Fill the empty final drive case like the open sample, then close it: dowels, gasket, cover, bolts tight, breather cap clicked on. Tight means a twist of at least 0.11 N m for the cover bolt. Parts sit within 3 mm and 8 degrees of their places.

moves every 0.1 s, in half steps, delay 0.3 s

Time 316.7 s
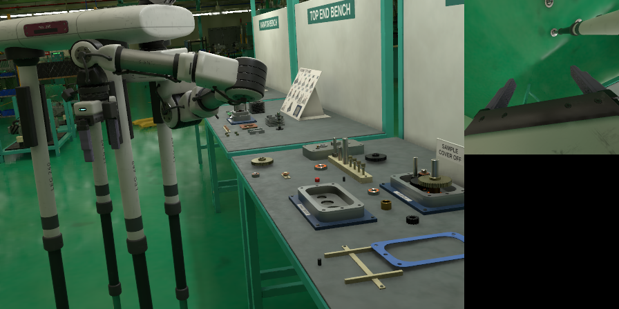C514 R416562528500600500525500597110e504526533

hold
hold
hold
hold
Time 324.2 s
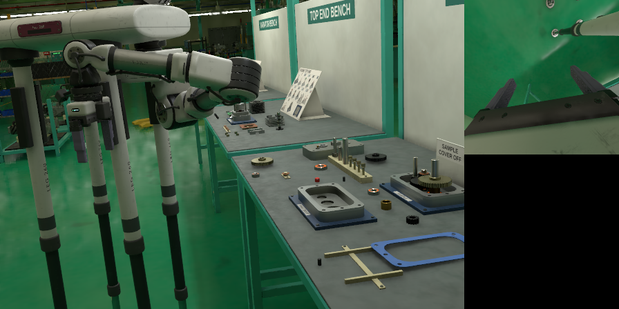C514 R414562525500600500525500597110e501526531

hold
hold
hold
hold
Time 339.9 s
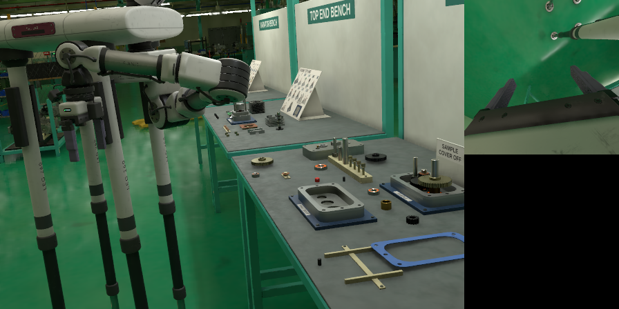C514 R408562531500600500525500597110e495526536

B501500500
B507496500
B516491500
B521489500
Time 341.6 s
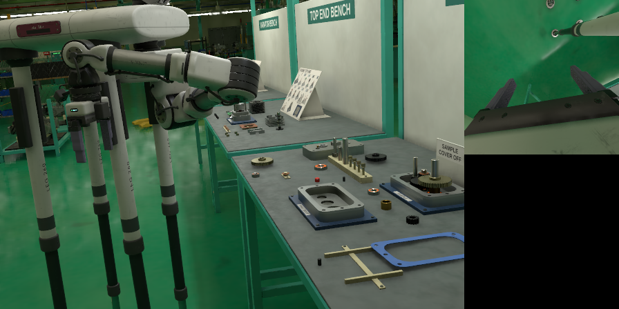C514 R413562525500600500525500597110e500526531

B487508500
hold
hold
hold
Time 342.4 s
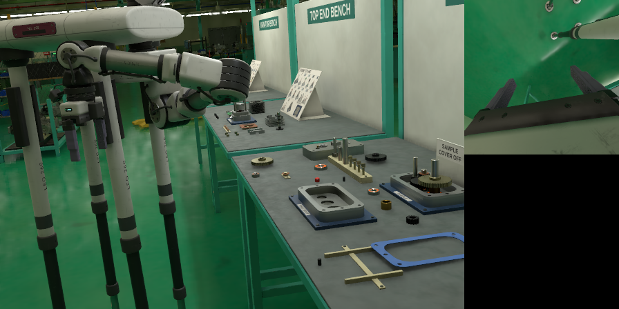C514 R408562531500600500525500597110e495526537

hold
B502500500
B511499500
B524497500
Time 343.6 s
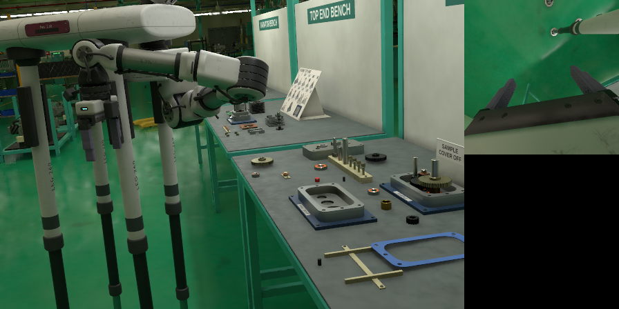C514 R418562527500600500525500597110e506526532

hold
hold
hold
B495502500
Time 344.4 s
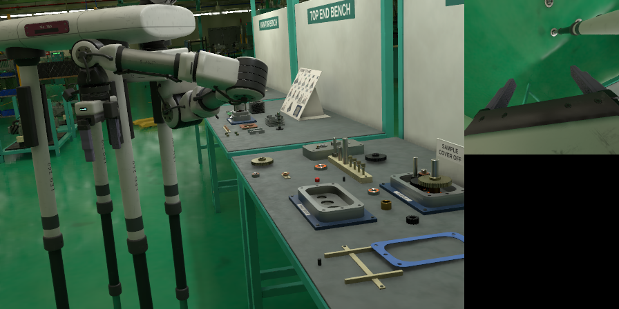C514 R416562528500600500525500597110e503526534

hold
hold
hold
hold
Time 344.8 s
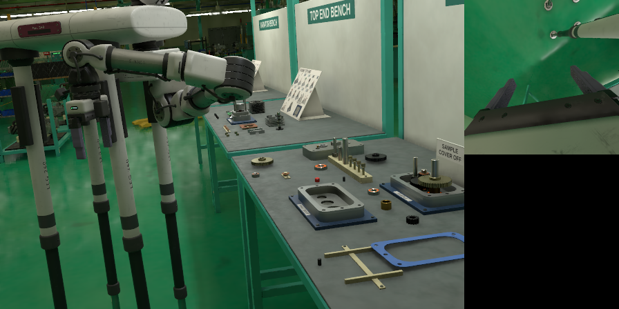C514 R411562533500600500525500597110e499526538

hold
hold
B505498500
B515494500
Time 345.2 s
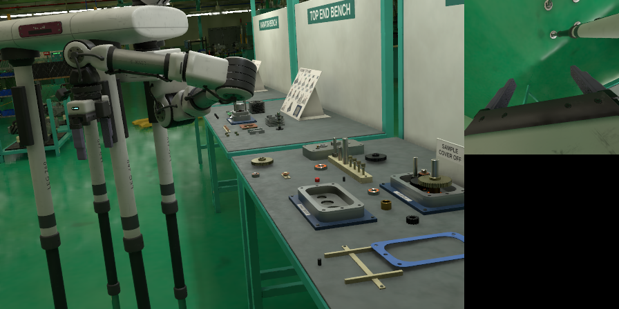C514 R412562532500600500525500597110e499526538

B523491500
B521492500
B510496500
hold
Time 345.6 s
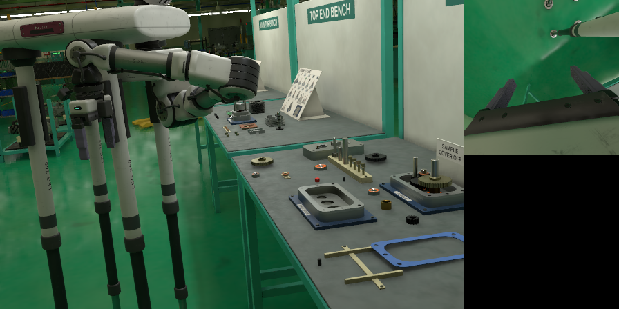C514 R415562530501600500525500597110e501526536

hold
hold
hold
hold
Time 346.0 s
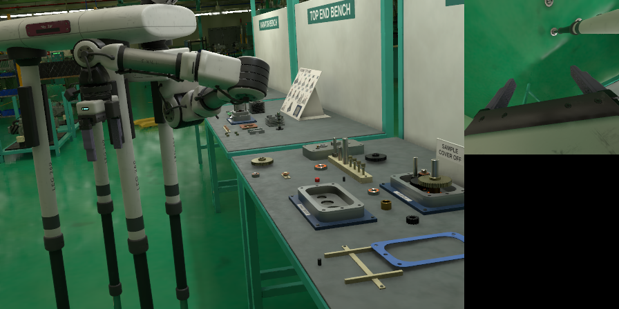C514 R418562527500600500525500597110e506526533

hold
hold
hold
B495503500
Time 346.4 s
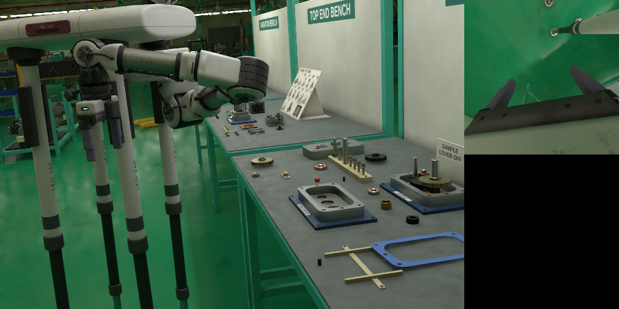C514 R418562527500600500525500597110e506526533

B486508500
B480511500
B484509500
hold
hold
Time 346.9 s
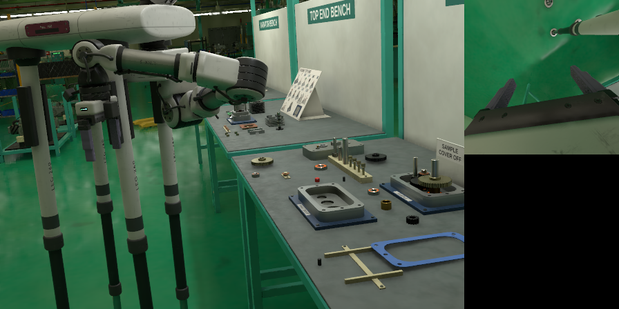C514 R417562529500600500525500597110e504526535

hold
hold
hold
hold
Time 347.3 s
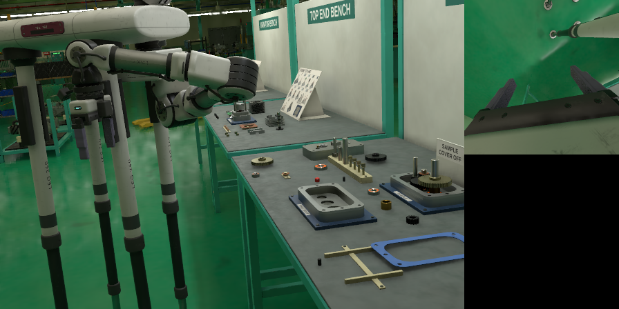C514 R413562533500600500525500597110e500526538

hold
hold
hold
B506496500
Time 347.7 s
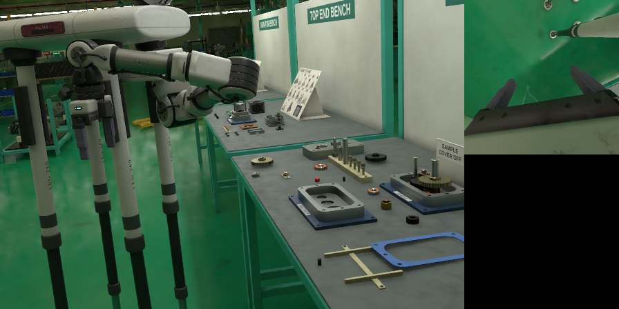C514 R413562532500600500525500597110e500526538

B516490500
B521487500
B516490500
hold
hold
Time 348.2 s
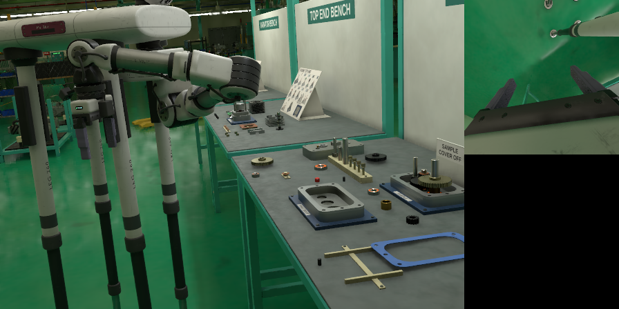C514 R415562530501600500525500597110e503526536

hold
hold
hold
hold
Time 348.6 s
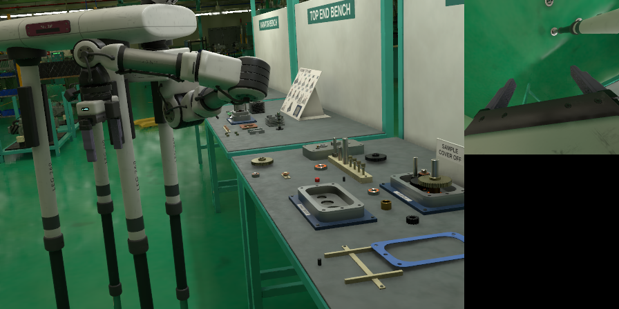C514 R419562527500600500525500597110e506526532

hold
hold
B499500500
B491502500
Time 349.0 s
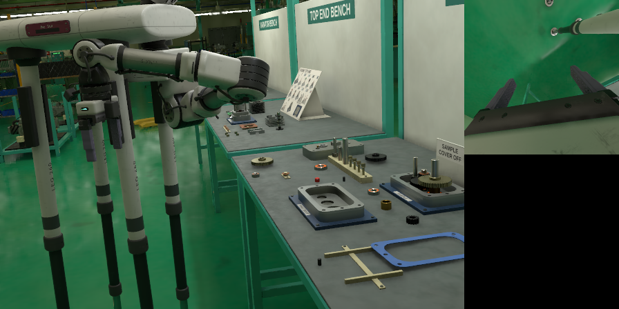C514 R419562527500600500525500597110e506526532

B479505500
B471506500
B475505500
hold
hold
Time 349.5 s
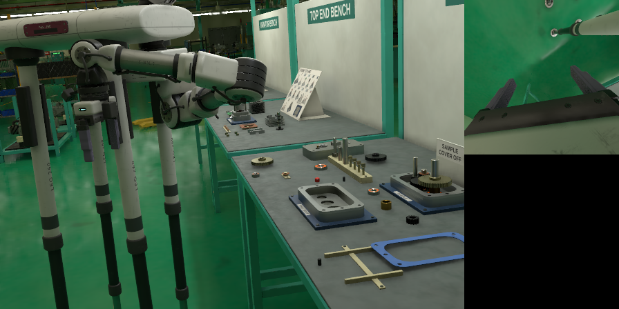C514 R416562528500600500525500597110e502526534

hold
hold
hold
hold
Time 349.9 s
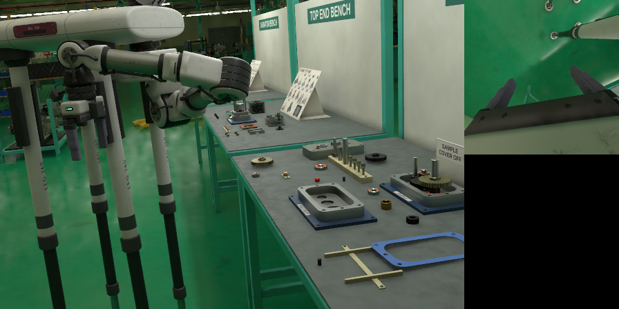C514 R409562531500600500525500597110e496526537

hold
hold
hold
B504497500
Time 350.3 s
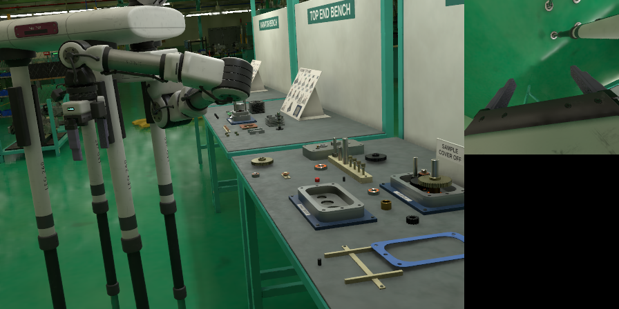C514 R410562531500600500525500597110e497526537

B512492500
B518487500
B516488500
hold
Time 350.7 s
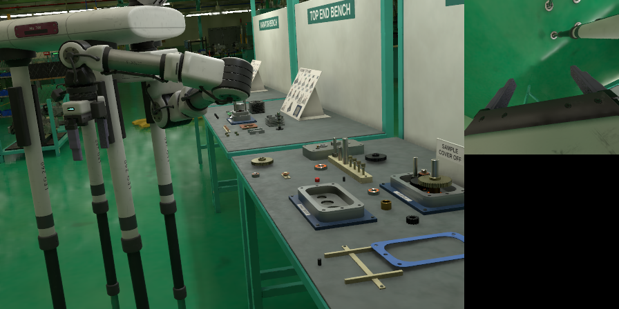C514 R410562531500600500525500597110e497526536

hold
hold
hold
hold
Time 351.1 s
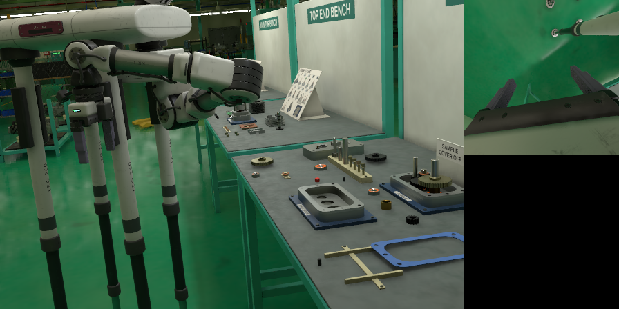C514 R415562524500600500525500597110e502526531

hold
hold
hold
hold
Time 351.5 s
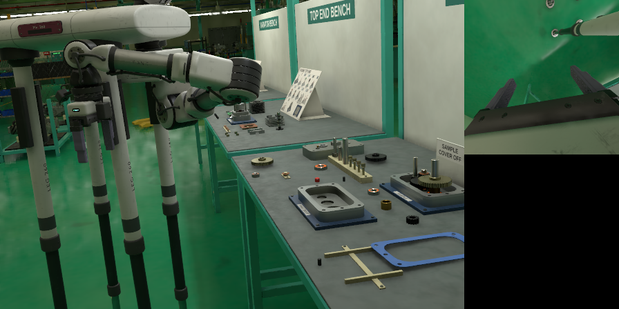C514 R414562525500600500525500597110e501526531

B495503500
B486508500
B479512500
B481511500
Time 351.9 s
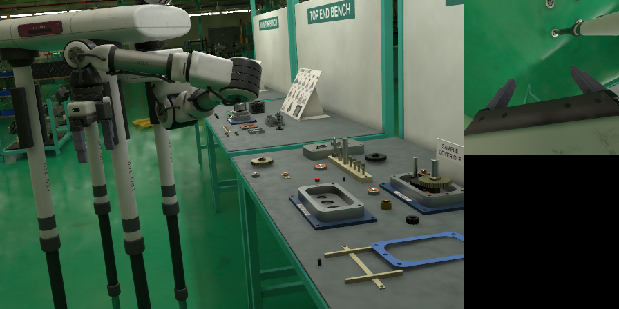C514 R414562526500600500525500597110e501526532

hold
hold
hold
hold
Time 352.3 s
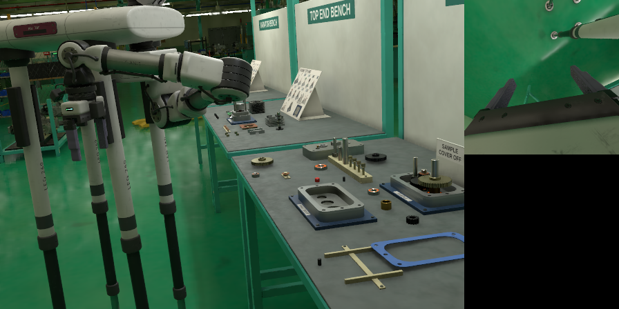C514 R408562532501600500525500597110e496526537

hold
hold
hold
B502499500
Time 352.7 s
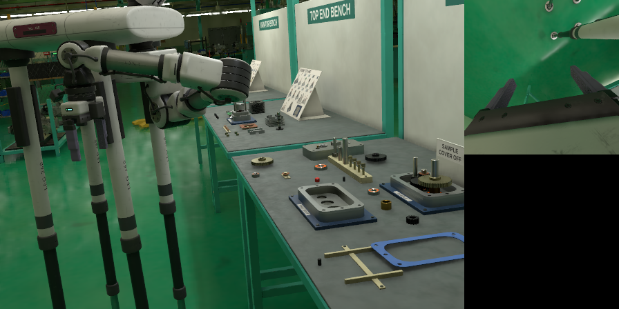C514 R408562531500600500525500597110e496526537

B509496500
B518492500
B520491500
B512494500
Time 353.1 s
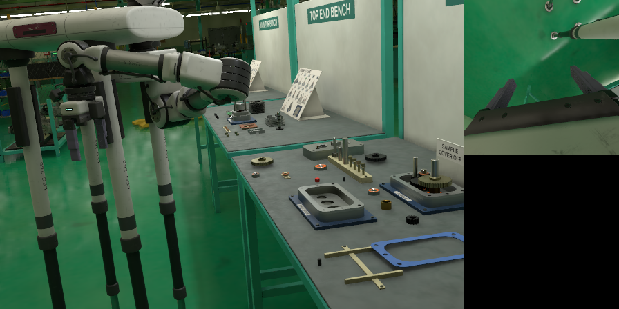C514 R408562531500600500525500597110e496526537

hold
hold
hold
hold
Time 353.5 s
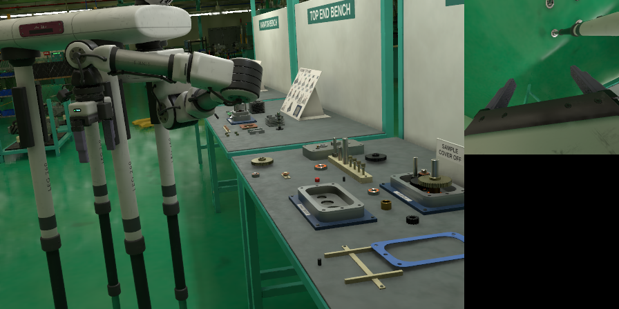C514 R415562526500600500525500597110e502526532

hold
hold
hold
hold
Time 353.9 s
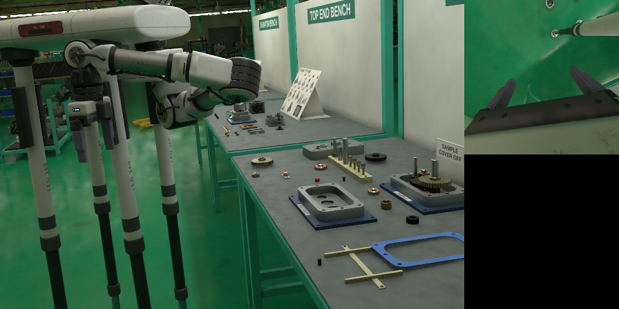C514 R414562527500600500525500597110e501526532

B497502500
B489506500
B482510500
B481511500
hold
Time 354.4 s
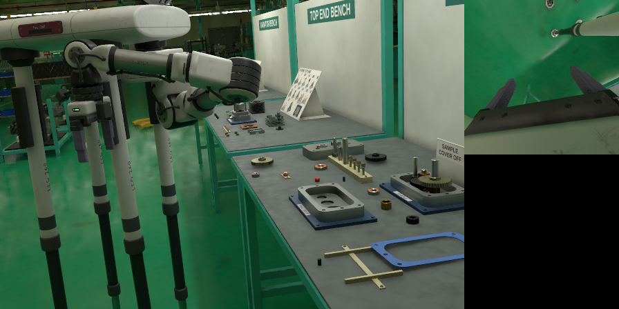C514 R413562527500600500525500597110e500526534

hold
hold
hold
hold
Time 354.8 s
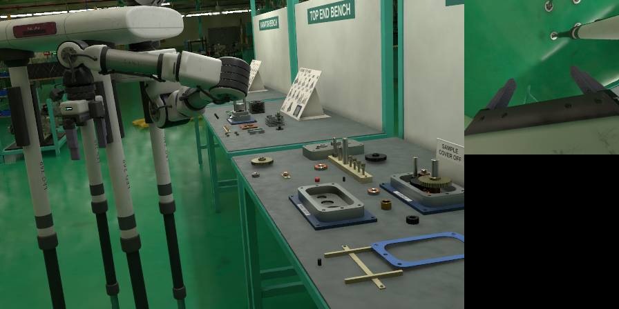C514 R408562533501600500525500597110e495526538

hold
hold
B501499500
B506495500
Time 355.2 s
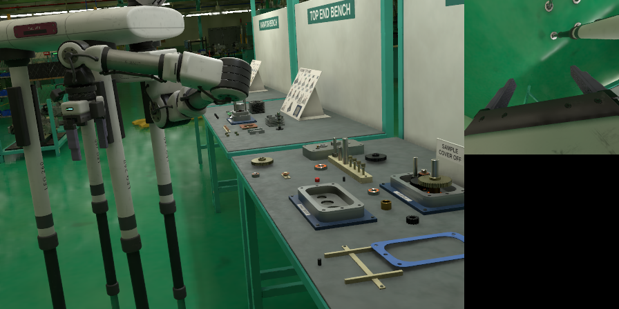C514 R408562532500600500525500597110e496526537

B513489500
B518485500
B514488500
hold
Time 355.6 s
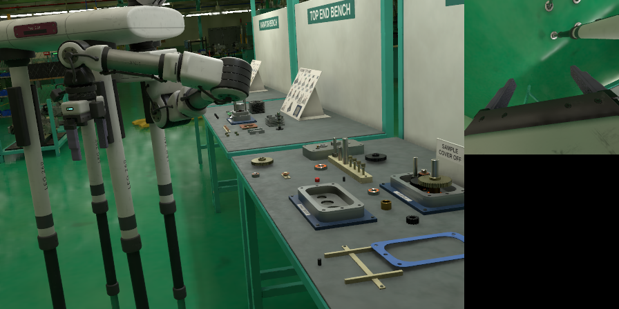C514 R409562531500600500525500597110e496526536

hold
hold
hold
hold
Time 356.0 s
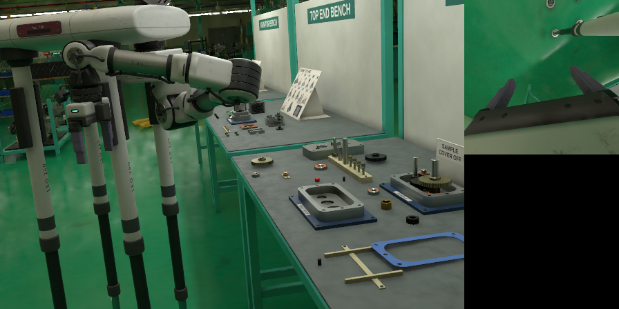C514 R414562524500600500525500597110e501526530

hold
hold
hold
hold
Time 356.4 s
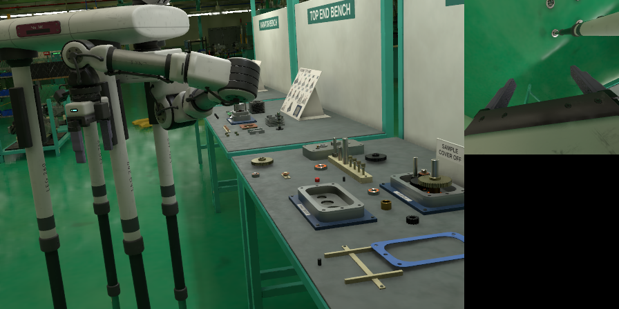C514 R413562525500600500525500597110e500526531

B493503500
B483508500
B478511500
B484509500
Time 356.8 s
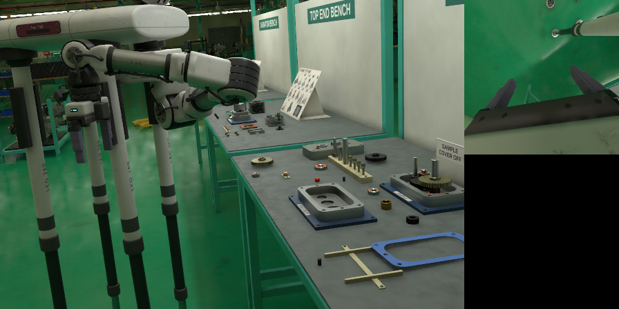C514 R413562525500600500525500597110e500526531

hold
hold
hold
hold
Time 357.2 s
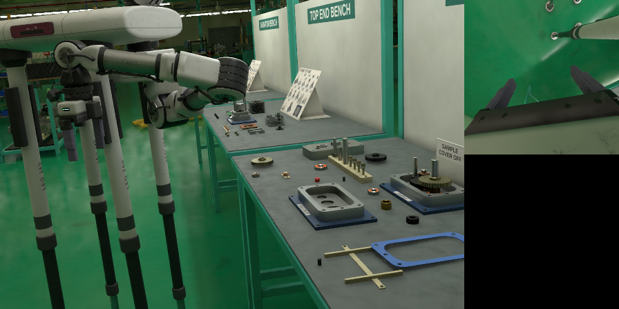C514 R406562532501600500525500597110e494526537

hold
hold
hold
hold
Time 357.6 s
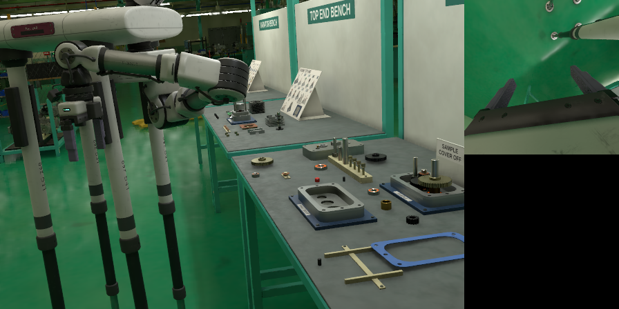C514 R407562531500600500525500597110e494526536

B501500500
B508497500
B519494500
B524492500
B518494500
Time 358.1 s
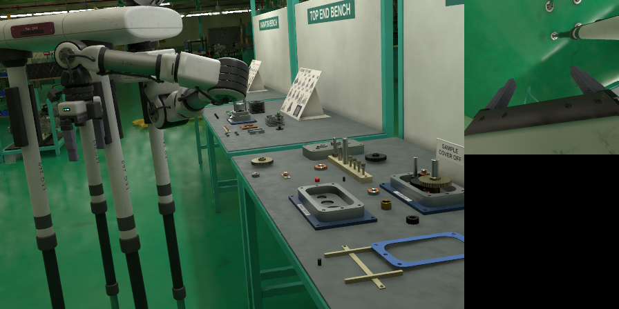C514 R407562531500600500525500597110e495526536

hold
hold
hold
hold
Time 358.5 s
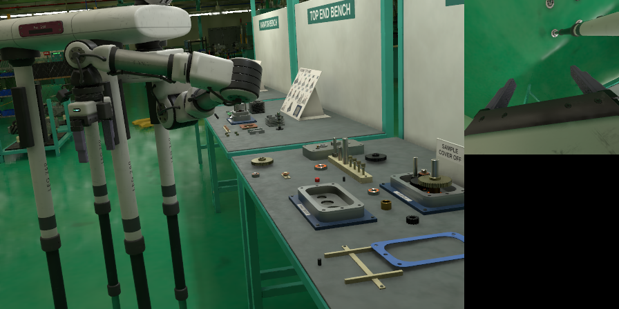C514 R415562525500600500525500597110e502526531

hold
hold
hold
hold
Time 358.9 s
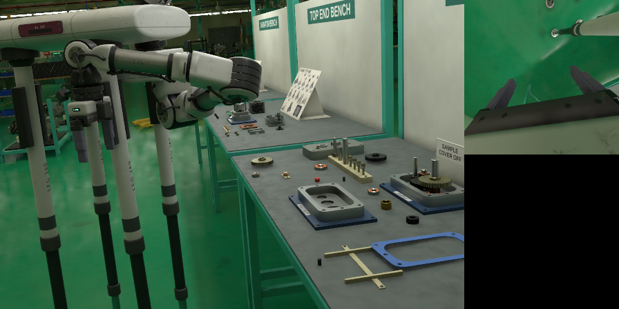C514 R414562526500600500525500597110e502526532

B499500500
B492503500
B483507500
B478509500
B484506500
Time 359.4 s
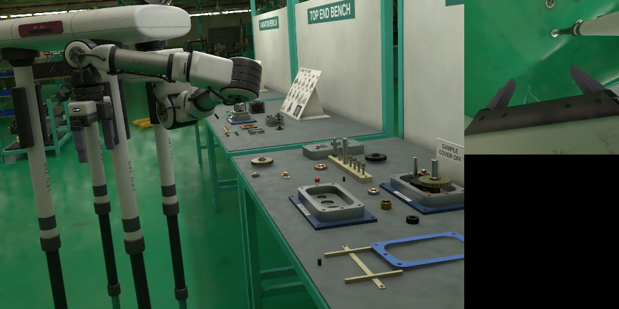C514 R414562526500600500525500597110e501526532

hold
hold
hold
hold
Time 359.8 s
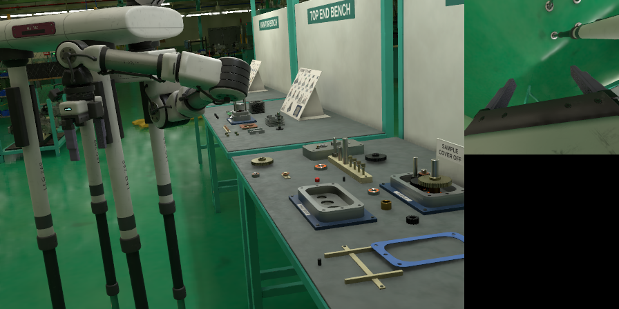C514 R407562532501600500525500597110e495526536

hold
hold
hold
hold
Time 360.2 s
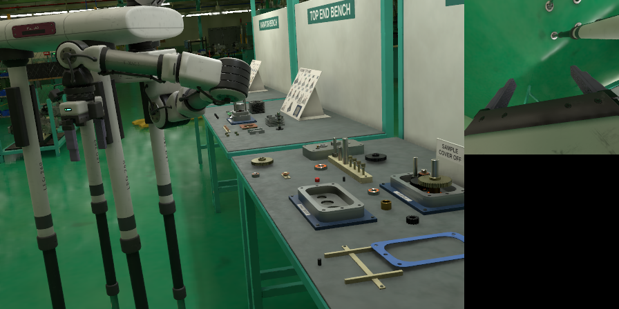C514 R408562531500600500525500597110e495526536

B501499500
B508496500
B518492500
B522490500
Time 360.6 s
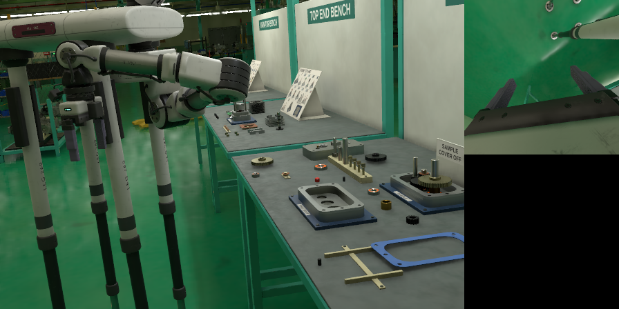C514 R408562531500600500525500597110e495526536

B516493500
hold
hold
hold
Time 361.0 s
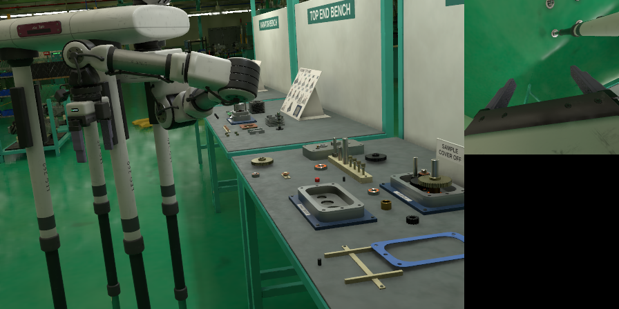C514 R415562525500600500525500597110e502526531

hold
hold
hold
hold
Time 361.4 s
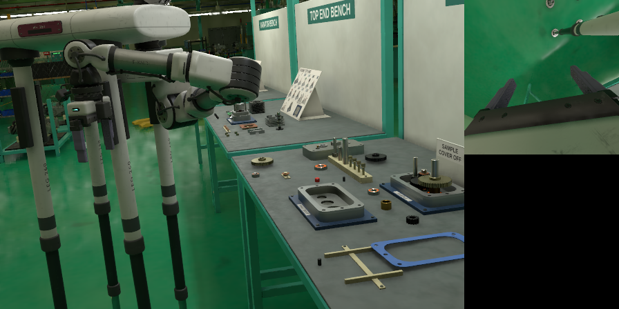C514 R414562525500600500525500597110e502526531

hold
B499501500
B491504500
B481509500
B476511500
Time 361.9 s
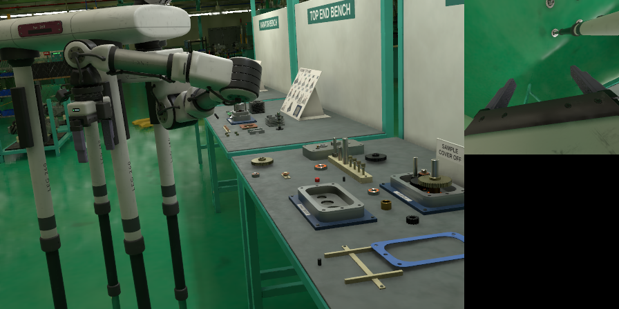C514 R414562525500600500525500597110e501526531

B482509500
hold
hold
hold
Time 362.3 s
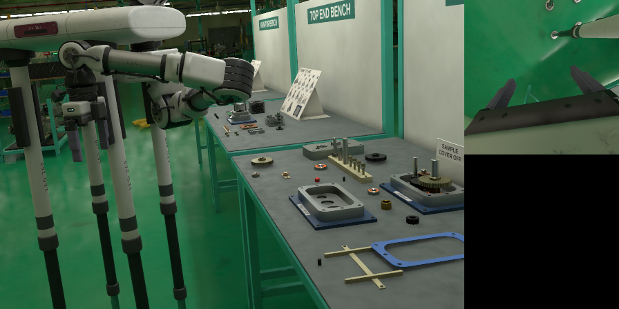C514 R409562530500600500525500597110e496526536

hold
hold
hold
hold
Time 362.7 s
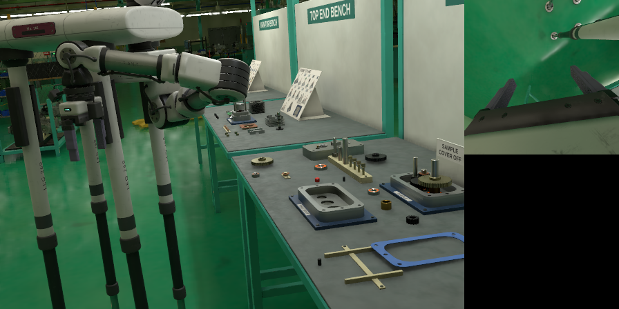C514 R408562531500600500525500597110e495526537

B504498500
B513493500
B521488500
B522488500
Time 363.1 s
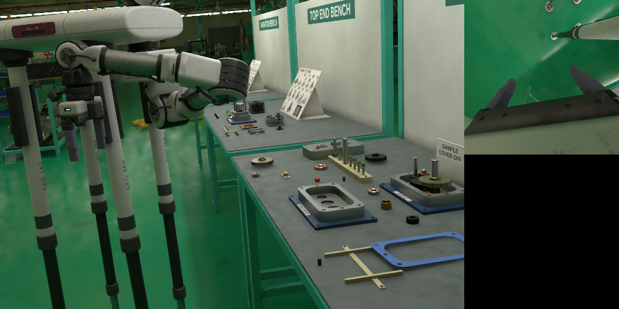C514 R407562531500600500525500597110e495526537

B513493500
hold
hold
hold
